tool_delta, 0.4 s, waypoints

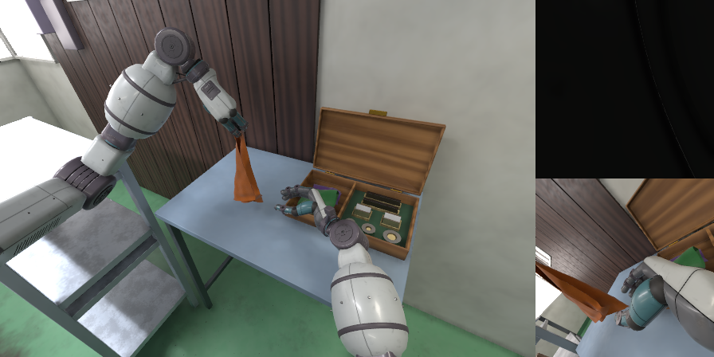R 9 569 607, -91 21 36, 36 0 93, 44, tips 21 26 153, 30 90 154, 6 90 154. L -116 328 669, 29 86 43, -58 -20 79, 0, tips 19 -55 152, 30 -66 155, 5 -57 153. Base. Camera 1554, -5 61 79, 100 8 0

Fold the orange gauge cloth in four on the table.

R507501511505501499489t500506500i500495500m500494500 L500500500t507468484i499524488m502507496 B500500500
